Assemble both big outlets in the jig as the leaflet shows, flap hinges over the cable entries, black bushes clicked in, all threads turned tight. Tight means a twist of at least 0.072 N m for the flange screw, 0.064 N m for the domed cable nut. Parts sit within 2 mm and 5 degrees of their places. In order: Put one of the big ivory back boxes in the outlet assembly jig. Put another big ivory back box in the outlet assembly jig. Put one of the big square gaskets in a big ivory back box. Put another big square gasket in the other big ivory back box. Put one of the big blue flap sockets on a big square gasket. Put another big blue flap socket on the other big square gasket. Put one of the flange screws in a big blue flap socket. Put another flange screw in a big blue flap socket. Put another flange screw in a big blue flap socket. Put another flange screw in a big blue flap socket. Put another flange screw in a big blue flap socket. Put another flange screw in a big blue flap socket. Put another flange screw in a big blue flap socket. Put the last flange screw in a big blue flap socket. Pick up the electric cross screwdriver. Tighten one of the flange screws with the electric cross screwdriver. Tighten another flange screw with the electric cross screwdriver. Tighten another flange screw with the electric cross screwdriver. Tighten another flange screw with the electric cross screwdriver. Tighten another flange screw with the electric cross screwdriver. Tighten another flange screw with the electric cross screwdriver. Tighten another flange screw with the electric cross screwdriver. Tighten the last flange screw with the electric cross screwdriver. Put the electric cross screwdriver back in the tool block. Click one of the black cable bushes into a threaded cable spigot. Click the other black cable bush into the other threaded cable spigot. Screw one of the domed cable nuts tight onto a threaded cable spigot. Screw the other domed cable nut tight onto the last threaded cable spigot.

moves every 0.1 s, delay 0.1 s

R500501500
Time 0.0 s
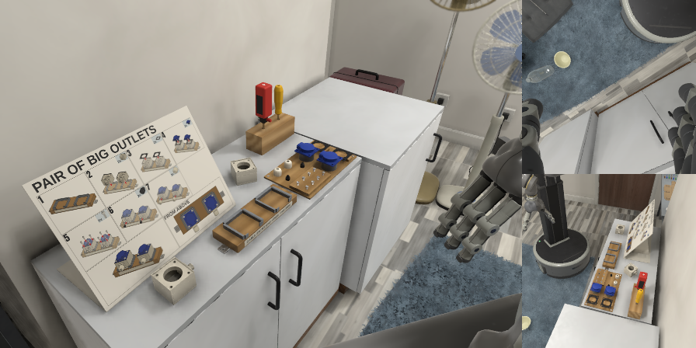C536 R606614368500600500404500473152t500408676i530590678m500590678r470590678e585463321

B501500497
B503500491
R501502501 B505500481
B507500471
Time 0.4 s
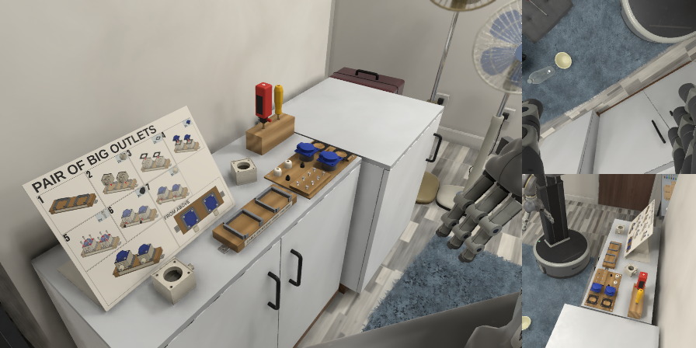C536 R608614368500600500403500475152t500408676i530590678m500590678r470590678e585462321

B510500462
R501501500 B513499454
B515499447
R501502500 B516499441
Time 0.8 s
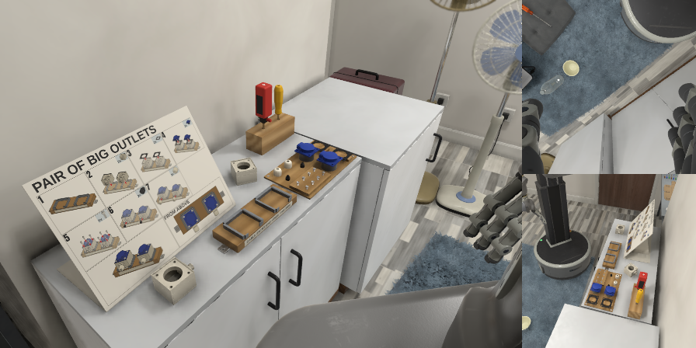C536 R621614365500600500401500487152t500408676i530590678m500590678r470590678e592463321

B519498433
B520498429
B521498428
B521498426
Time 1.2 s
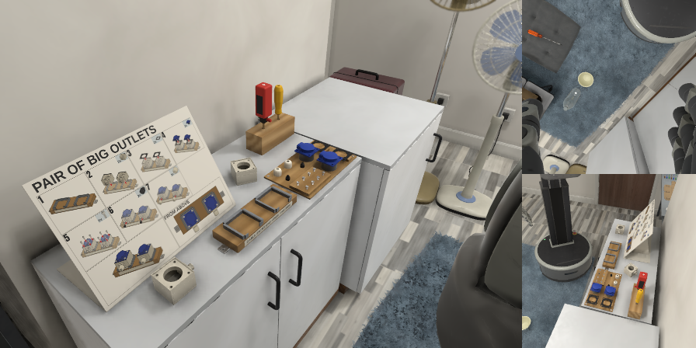C536 R642614355500600500400500509152t500408676i530590678m500590678r470590678e604463319

B521498424
B520497423
B521497424
B521497427
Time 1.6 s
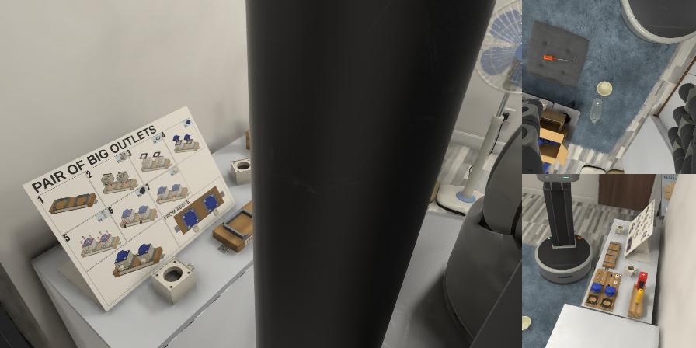C536 R663614339500600500405500533152t500408676i530590678m500590678r470590678e617463314

B520498430
B518498433
B517498437
B516498442
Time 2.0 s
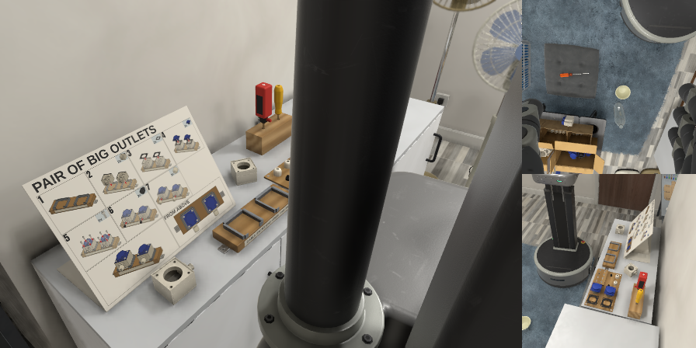C536 R678614322500600500415500552152t500408676i530590678m500590678r470590678e628463307

B514498449
B511498456
B509498464
B507498473
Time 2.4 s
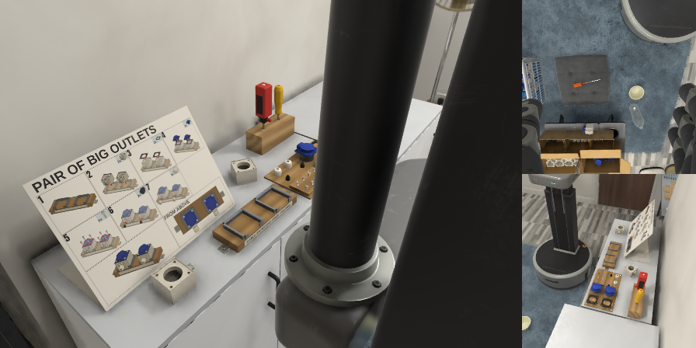C536 R686614307500600500424500565152t500408676i530590678m500590678r470590678e634463300

R500501501 B505498482
B502498490
R499501501 B501498500
B505498509
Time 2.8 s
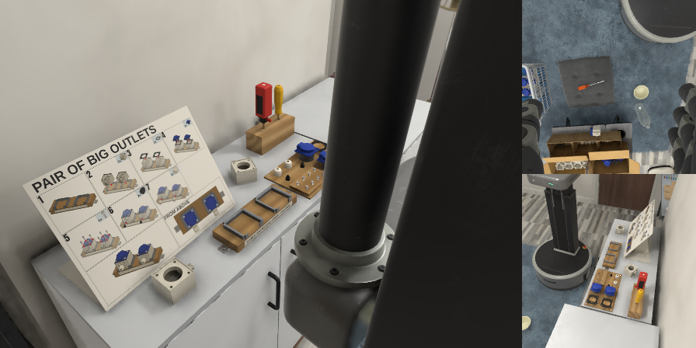C536 R688614304500600500426500568152t500408676i530590678m500590678r470590678e636463297

B510499521
B515499536
R500501502 B520499548
B524500559
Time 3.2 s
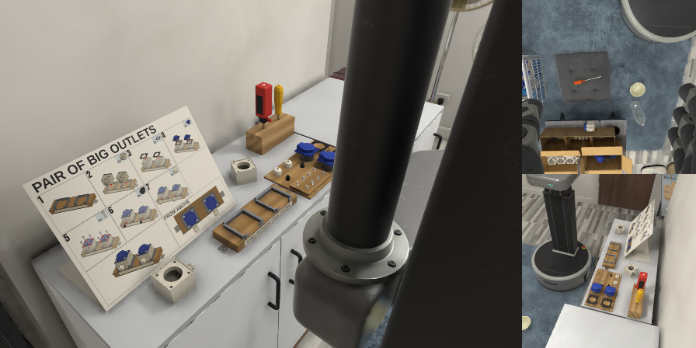C536 R690614315500600500423500563152t500408676i530590678m500590678r470590678e639463304

R500501502 B527501571
B530501579
B533502583
B535503588
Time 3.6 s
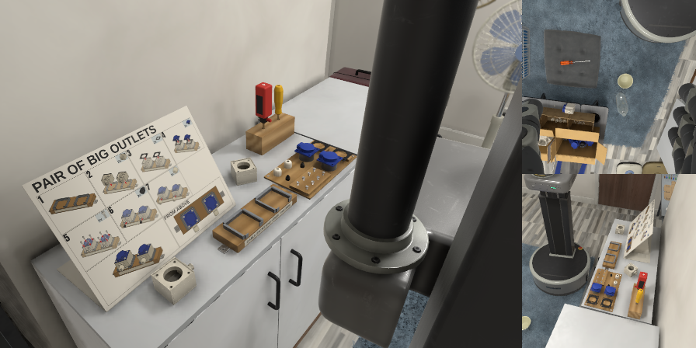C536 R691614349500600500412500548152t500408676i530590678m500590678r470590678e642463326

B536503589
B537503588
B536504587
B535504584
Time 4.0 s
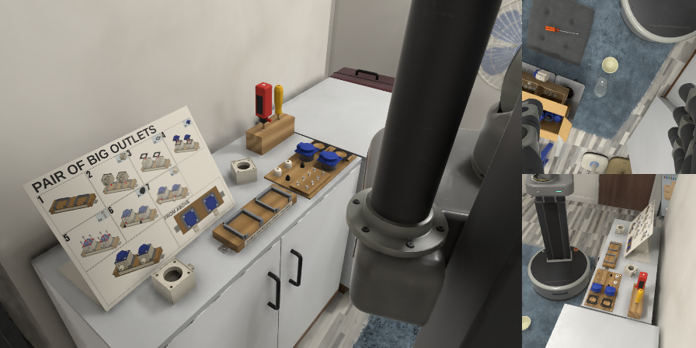C536 R682614391500600500403500525152t500408676i530590678m500590678r470590678e641463358

B534504578
B532503571
B528503563
B524503556
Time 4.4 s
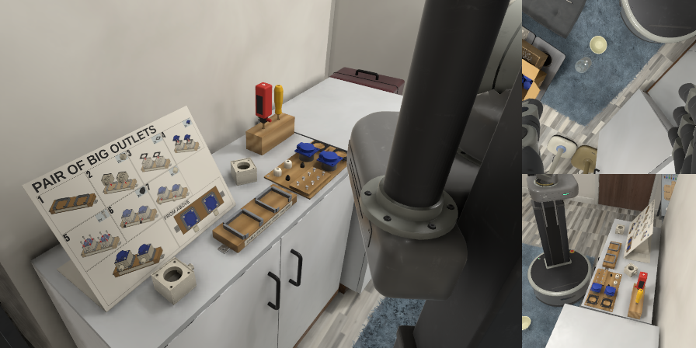C536 R666614427500600500400500503152t500408676i530590678m500590678r470590678e632463386

R500501499 B520503546
B516502533
R503501498 B511502521
B506502512
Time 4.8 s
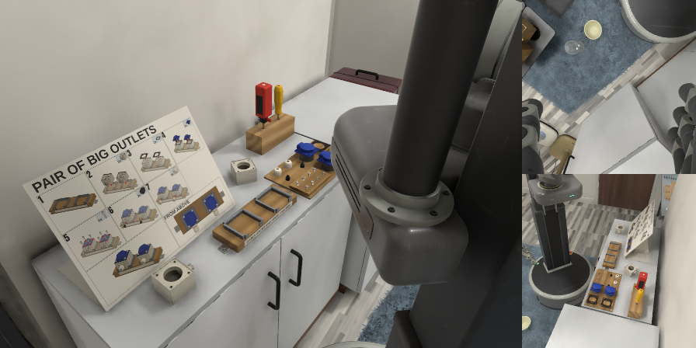C536 R651614447501600499400501490152t500408676i530590678m500590678r470590678e623463402

hold
R508501495
hold
R509502496
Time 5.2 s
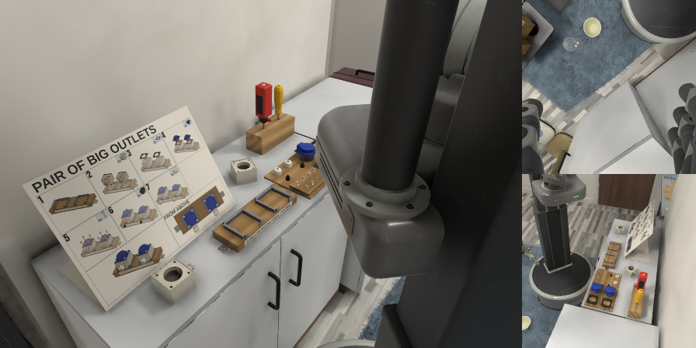C536 R649614448501600500401501489152t500408676i530590678m500590678r470590678e624463403

hold
hold
hold
hold
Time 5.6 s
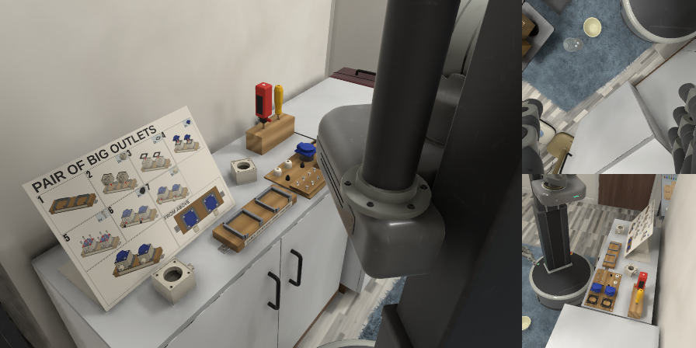C536 R652614447500600500401500489152t500408676i530590678m500590678r470590678e626464402

hold
hold
R497502501 B500500500
R496507501e489501503
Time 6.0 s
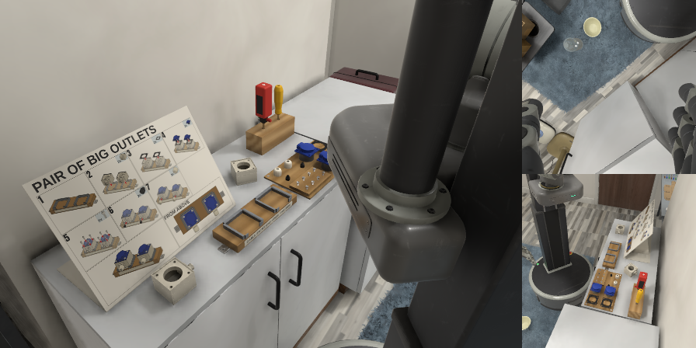C536 R653615447500600500401500489152t500408676i530590678m500590678r470590678e625463403

R495515502e491510501
R494522503e495517500
R497526501e499520500
R502524499e499519498
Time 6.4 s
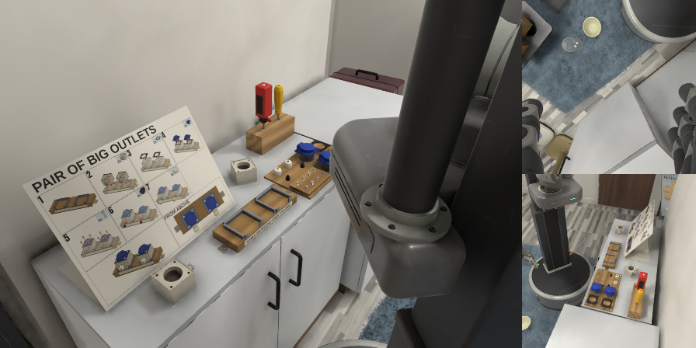C536 R650622448500600500401500489152t500408676i530590678m500590678r470590678e623469405

R505523498e498518497
R505523497e497518498
R505522497e495517499
R504520498e492515499
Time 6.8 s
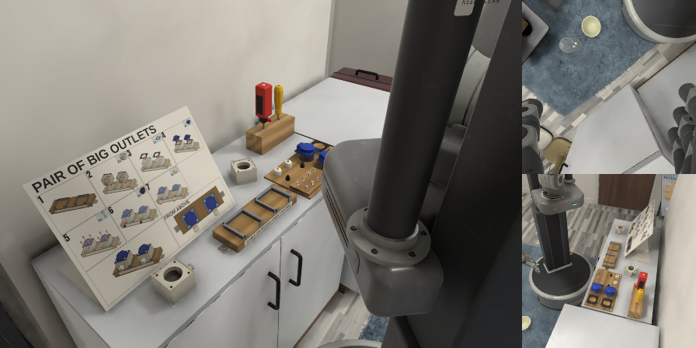C536 R651632448500600500401500489152t500408676i530590678m500590678r470590678e624479404

R503515498e489511498
hold
R500501500
hold
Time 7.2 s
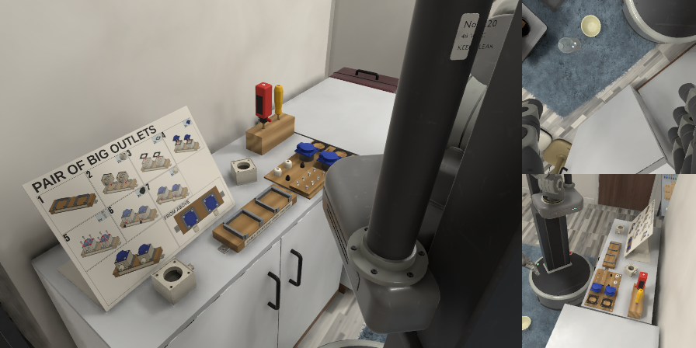C536 R652637447500600500401500489152t500408676i530590678m500590678r470590678e624485403

R498502501500500500500
hold
R493501501t500504500i500496500m500496500r500496500
R476499505500502500500t500512500i500488500m500488500r500488500
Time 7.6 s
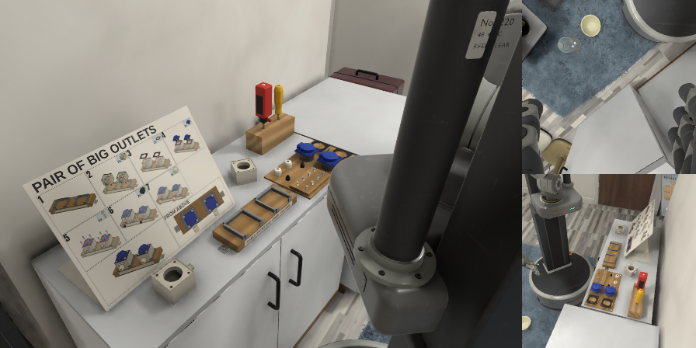C536 R651637447500600500401500489152t500408676i530590678m500590678r470590678e623485404

R457497509500505500500
R445491512500510500500t500510499i500490499m500490499r500490499
R440485514500516500500t500508499i500490499m500490499r500490499
R440479513500523500500t500507500i500489500m500489500r500489500
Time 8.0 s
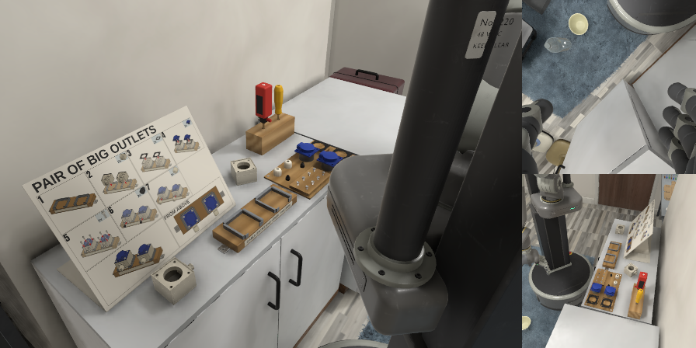C536 R631633452500600501400500501131t500421676i530576678m500576678r470576678e612481407

R442475512500528501500t500506500i500488500m500488500r500488500
R445472511500532501500t500507500i500488500m500488500r500488500
R448470510500536501500t500507500i500495500m500495500r500495500
R451470510500536501500t500508499i500495500m500495500r500495500
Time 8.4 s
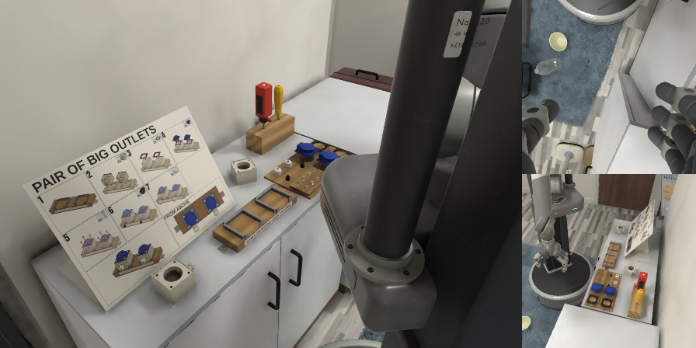C536 R603622458501600500411501545109t500429676i530561678m500561678r470561678e592473404

R453471509500535501500t500509499
R454473508501535502500t500501500
R454475507501536502500t500499500i500499500m500499500r500499500
R450482509500535502500t500502500i500499500m500499500r500499500
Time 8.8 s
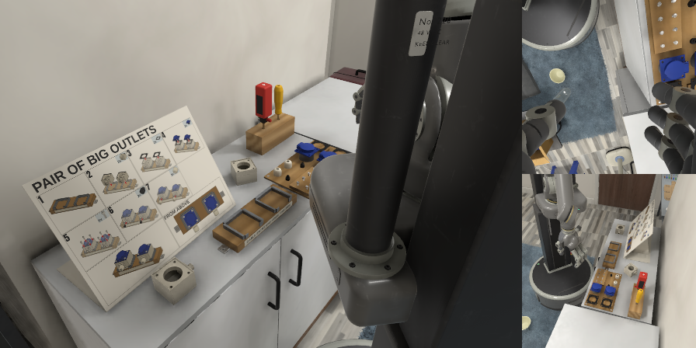C536 R579609464501600501449500586100t500435676i530558678m500558678r470558678e578467395

R444490513500534501500t500516500i500492500m500492500r500492500
R442500514500535500500t500506500i500499500m500499500r500499500
R440509513500536500500t500502500i500502500m500502500r500502500
R442517512500537501500i500504500m500504500r500504500
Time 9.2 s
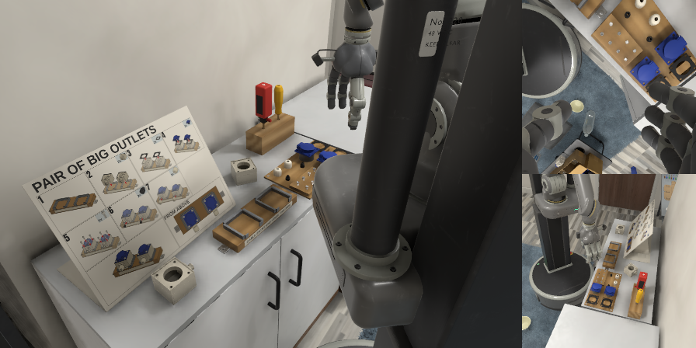C536 R554606469502600500501500600089t500443676i530555678m500555678r470555678e567467394

R446524511501538501500e447527529
R449531511501539501500e441534530
R449537511501538501500e439540529
R450541511501536501500
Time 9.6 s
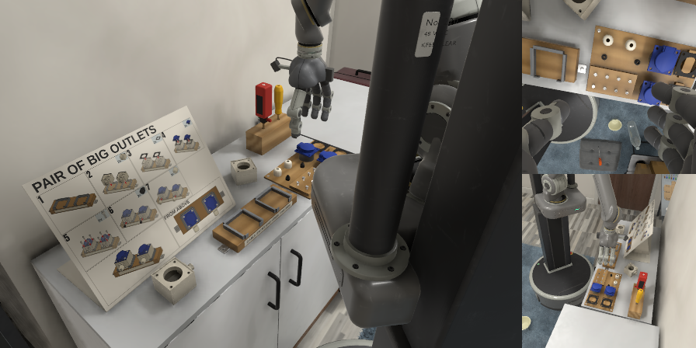C536 R528617475501600499557500582094t500440676i530558678m500558678r470558678e550474402

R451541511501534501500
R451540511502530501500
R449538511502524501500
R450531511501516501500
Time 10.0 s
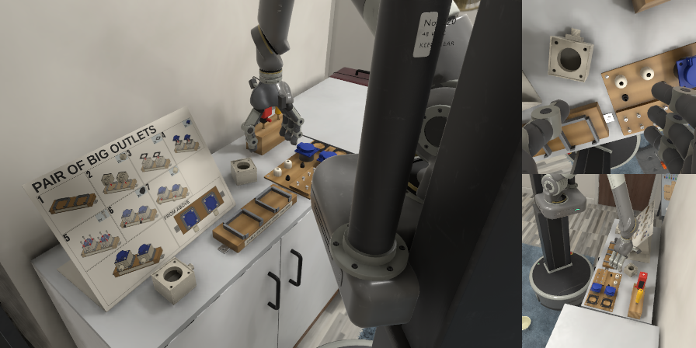C536 R505635480501600499589499546094t500440676i530558678m500558678r470558678e530490410

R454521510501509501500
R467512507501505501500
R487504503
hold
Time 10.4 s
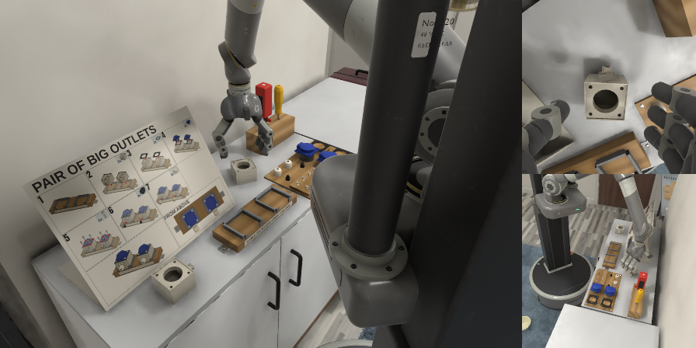C536 R487643483501600499594499533094t500440676i530558678m500558678r470558678e517503412

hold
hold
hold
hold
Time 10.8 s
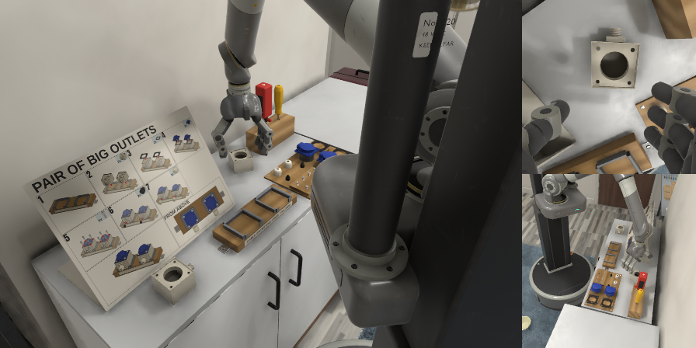C536 R487642484501600500594499534094t500440676i530558678m500558678r470558678e517503412

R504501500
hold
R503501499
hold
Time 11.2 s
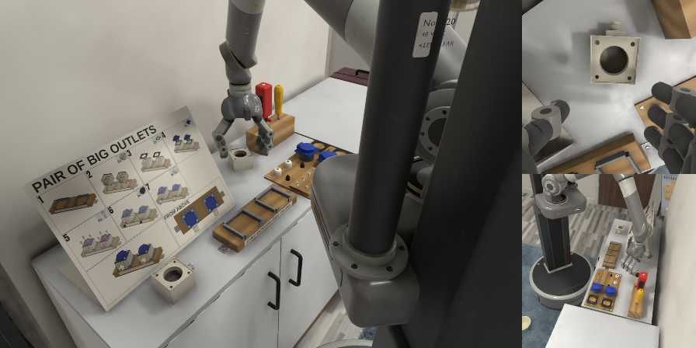C536 R488643484501600500594499534094t500440676i530558678m500558678r470558678e517503413

hold
R498503513t500504500i500497500m500497500r500497500
R495507527501499501500t500506500i500495500m500495500r500495500
R494509531t500505500i500495500m500495500r500495500
R496507526i500495500m500495500r500495500
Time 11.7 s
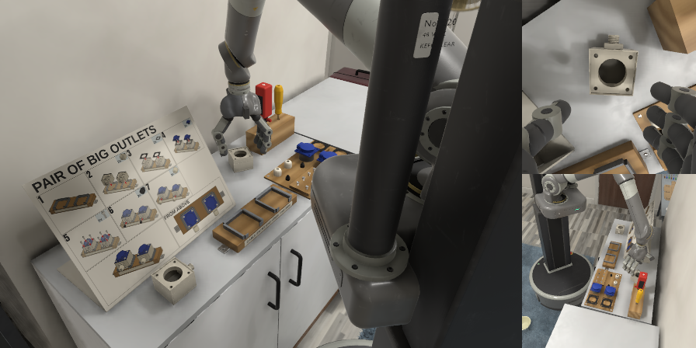C536 R486644490500600500594499534089t500443676i530556678m500556678r470556678e516508416

R498503514t500504500i500496500m500496500r500496500
R501501504t500508500i500496500m500496500r500496500
Rt500502500i500498500m500498500r500498500
Rt500509499i500494500m500494500r500494500
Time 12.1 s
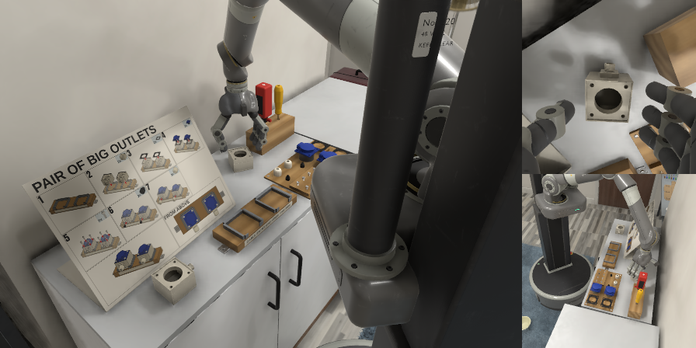C536 R484646497500600500594500534079t500448676i530550678m500550678r470550678e516514420

R502502499t500499500i500499500m500499500r500499500
R502511499i500501500m500501500r500501500
R502521498
R502524498
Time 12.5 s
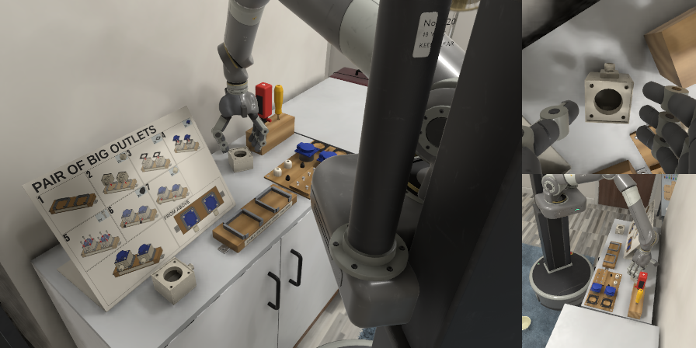C536 R484648497500600500594500534074t500451676i530548678m500548678r470548678e516515421

R502521499
R502512500500499501500
hold
hold
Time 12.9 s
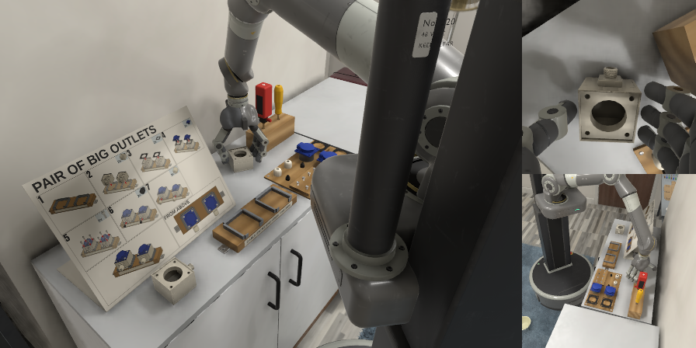C536 R484657497500600500594500535077t500449676i530549678m500549678r470549678e515520423

Rt500504500i500496500m500496500r500496500
R502500499t500512500i500488500m500488500r500488500
Ri500488500m500488500r500488500
Rt500502500i500499500m500499500r500499500
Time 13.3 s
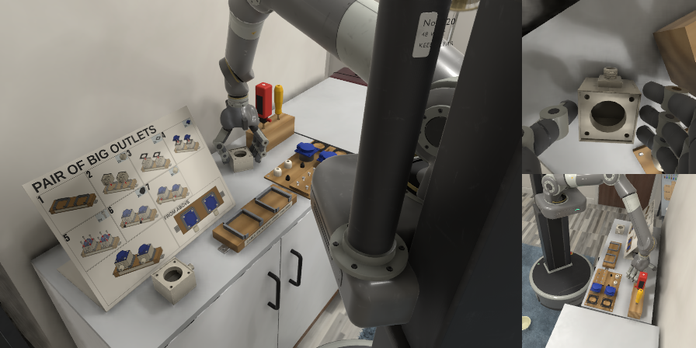C536 R484657497500600500594500535070t500452676i530545678m500545678r470545678e515520423

Rt500508498i500497499m500497499r500498499
Rt500516497i500493499m500494499r500494499
Rt500520495i500490498m500490498r500490498
Rt500518496
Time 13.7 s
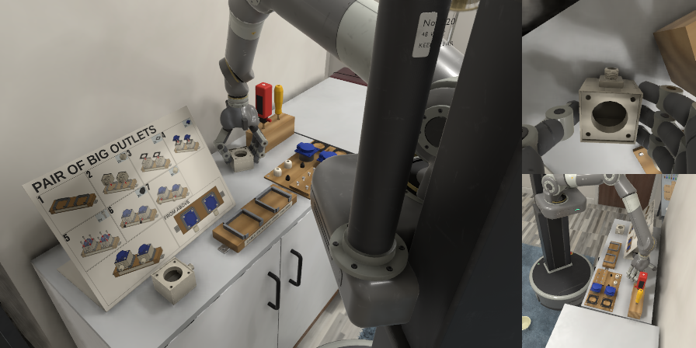C536 R484657497500600500594500535059t500459675i530541678m500541678r470541678e515520423

Rt500519495i500488498m500488498r500488498
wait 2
R502486498500498500500
R503473496500493500500
R506468491500477500500
R510471485500460500500
